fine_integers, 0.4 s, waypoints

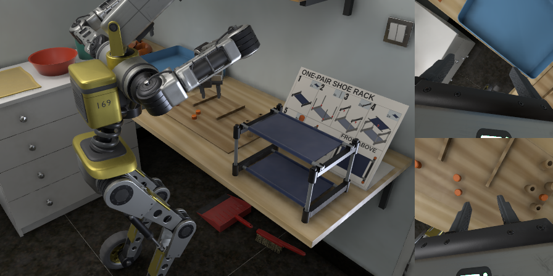R 392 32 143, 24 18 -96, 77 -64 7, 51. L 344 593 262, 18 23 -96, 55 -83 -10, 110. Base. Camera -345 -1169 859, 43 72 -55, 85 -52 -1
39242,3190,14312,-27524,-13087,-4516,5138,34368,59266,26211,-28276,-8273,-3648,11000,0,0,0

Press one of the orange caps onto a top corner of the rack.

38713,13387,6768,-28248,-9659,-4935,5138,34370,59259,26214,-28283,-8274,-3652,11000,3,4,2
